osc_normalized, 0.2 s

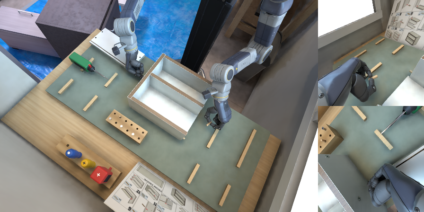R 446 -75 71, 0 87 -50, 33 -47 -82, 0, tips 21 44 80, 17 48 124, 6 43 74, -10 40 67, -22 39 60. L 472 298 82, 33 -10 -94, -30 -96 0, 0, tips 18 -36 106, 19 -53 108, 6 -44 67, -10 -42 60, -22 -41 54. Base. Camera 800 183 840, -33 -14 -93, -55 83 7

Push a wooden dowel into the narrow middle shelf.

[-0.001, 0.010, 0.000, 0.000, 0.000, 0.000, 1.00, 0.000, 0.000, 0.000, 0.000, 0.000, 0.000, 0.000, 0.000, 0.000, 0.000, 0.000, 0.000, 0.000, 0.000, 0.000, -0.005, -0.003, 0.001, 0.005, -0.003, -0.063, 1.00, 0.000, 0.000, 0.000, 0.000, 0.000, 0.000, 0.000, 0.000, 0.000, 0.000, 0.000, 0.000, 0.000, 0.000, 0.000, 0.000, 0.000, 0.000]
